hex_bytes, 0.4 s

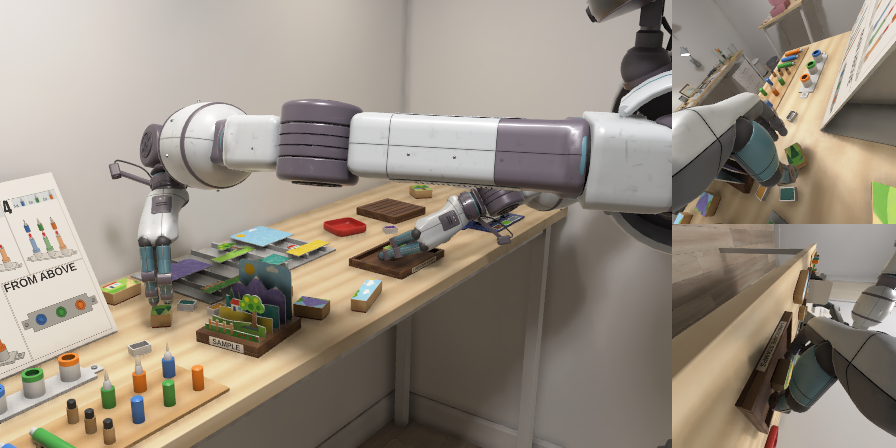R 133 545 1557, -68 52 52, -61 0 -79, 45, tips 21 13 153, 22 103 155, 9 54 91. L -312 500 1236, 0 100 0, -14 0 99, 59, tips 21 -19 153, 30 -98 155, 6 -98 154. Base. Camera 571, 0 30 95, 100 0 0

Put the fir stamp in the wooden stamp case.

7B77FD7D18008008009DA8008008008008008008008028158008008008008008007FE800800800800800800800800800800800800
